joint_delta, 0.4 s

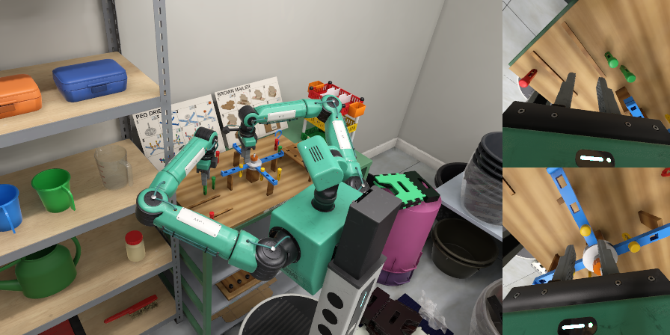R joints 122 33 -103 102 -64 89 3, 543 -120 167, 1 0 -100, 89 -45 1, 34. L joints 107 31 -88 100 -74 97 -75, 553 97 147, 1 -2 -100, 57 -82 2, 33. Torso joints 455. Base. Camera -419 921 1166, 53 -60 -60, -71 -70 7

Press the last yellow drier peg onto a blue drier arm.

R548600494577518529512500 L461446505419460495226500 B500500500
